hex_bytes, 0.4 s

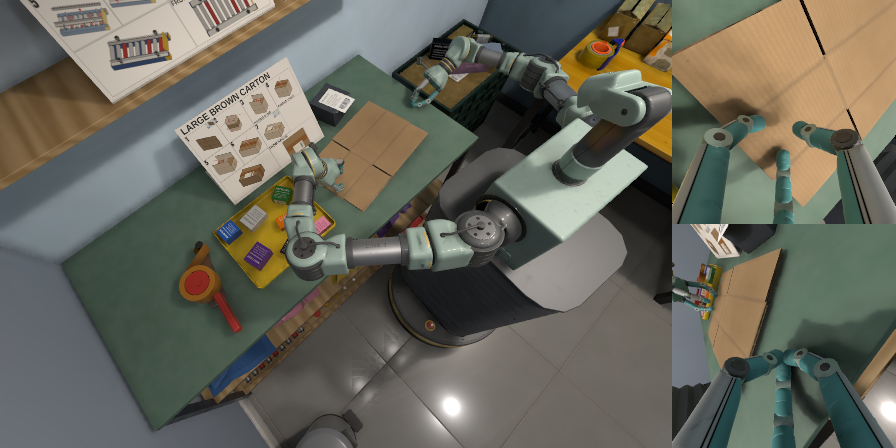R 258 943 928, -68 58 -46, 48 82 32, 0, tips 0 -8 147, 6 3 147, -6 3 147. L -42 925 586, 32 87 38, 57 -49 66, 40, tips 0 20 147, 28 -17 150, -27 -17 151. Base. Camera 1782, -4 91 40, 100 5 0

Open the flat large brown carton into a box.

7FC7FB800800800800FFF80080080080E80A7FF7F280A7FF7D56357B395981F7ADD4E8008008007848587D98798547DA800800800
